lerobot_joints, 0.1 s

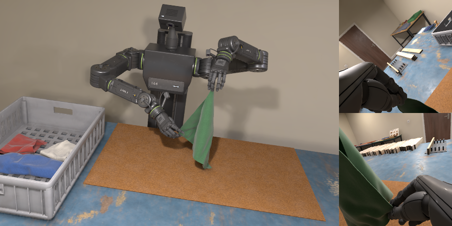R joints 87 21 -94 87 64 -24 94, 586 127 138, -12 81 -57, 99 15 0, 0, tips 10 37 105, 19 42 105, 1 41 107, -10 38 102, -23 40 92. L joints 125 52 -98 92 89 -63 30, 599 224 358, 25 -7 -97, -94 24 -26, 0, tips 13 -37 105, 21 -38 104, 6 -41 107, -11 -38 103, -24 -40 92. Torso joints 622. Base. Camera 1873 167 807, -91 -7 -41, -12 99 10
{"right_j1.pos": 87.1, "right_j2.pos": 20.7, "right_j3.pos": -94.5, "right_j4.pos": 86.8, "right_j5.pos": 63.8, "right_j6.pos": -23.9, "right_j7.pos": 94.0, "right_grip.pos": 0, "right_thumb_x.pos": 9.6, "right_thumb_y.pos": 37.2, "right_thumb_z.pos": 104.9, "right_index_x.pos": 19.3, "right_index_y.pos": 41.5, "right_index_z.pos": 105.4, "right_middle_x.pos": 1.2, "right_middle_y.pos": 41.4, "right_middle_z.pos": 106.7, "right_ring_x.pos": -10.4, "right_ring_y.pos": 37.9, "right_ring_z.pos": 102.4, "right_little_x.pos": -22.8, "right_little_y.pos": 39.8, "right_little_z.pos": 92.0, "left_j1.pos": 125.4, "left_j2.pos": 51.8, "left_j3.pos": -97.8, "left_j4.pos": 91.7, "left_j5.pos": 88.6, "left_j6.pos": -62.9, "left_j7.pos": 29.7, "left_grip.pos": 0, "left_thumb_x.pos": 13.1, "left_thumb_y.pos": -37.3, "left_thumb_z.pos": 104.6, "left_index_x.pos": 21.2, "left_index_y.pos": -38.0, "left_index_z.pos": 104.1, "left_middle_x.pos": 6.3, "left_middle_y.pos": -40.7, "left_middle_z.pos": 106.8, "left_ring_x.pos": -10.8, "left_ring_y.pos": -38.4, "left_ring_z.pos": 102.6, "left_little_x.pos": -23.5, "left_little_y.pos": -40.4, "left_little_z.pos": 92.1, "t1.pos": 622.4, "forward.pos": 0.0, "left.pos": 0.0, "turn_left.pos": 0.0}

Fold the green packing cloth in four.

{"right_j1.pos": 87.1, "right_j2.pos": 20.7, "right_j3.pos": -94.5, "right_j4.pos": 86.8, "right_j5.pos": 63.8, "right_j6.pos": -23.9, "right_j7.pos": 94.0, "right_grip.pos": 0, "right_thumb_x.pos": 15.3, "right_thumb_y.pos": 63.6, "right_thumb_z.pos": 93.1, "right_index_x.pos": 15.9, "right_index_y.pos": 28.0, "right_index_z.pos": 99.2, "right_middle_x.pos": 3.8, "right_middle_y.pos": 31.7, "right_middle_z.pos": 101.7, "right_ring_x.pos": -10.3, "right_ring_y.pos": 38.6, "right_ring_z.pos": 102.3, "right_little_x.pos": -22.7, "right_little_y.pos": 39.7, "right_little_z.pos": 92.0, "left_j1.pos": 125.4, "left_j2.pos": 51.8, "left_j3.pos": -97.8, "left_j4.pos": 91.7, "left_j5.pos": 88.6, "left_j6.pos": -62.9, "left_j7.pos": 29.7, "left_grip.pos": 0, "left_thumb_x.pos": 14.2, "left_thumb_y.pos": -55.9, "left_thumb_z.pos": 96.5, "left_index_x.pos": 15.8, "left_index_y.pos": -29.0, "left_index_z.pos": 99.5, "left_middle_x.pos": 4.5, "left_middle_y.pos": -32.5, "left_middle_z.pos": 102.5, "left_ring_x.pos": -10.8, "left_ring_y.pos": -38.4, "left_ring_z.pos": 102.6, "left_little_x.pos": -23.4, "left_little_y.pos": -40.4, "left_little_z.pos": 92.1, "t1.pos": 622.4, "forward.pos": 0.0, "left.pos": 0.1, "turn_left.pos": 0.0}
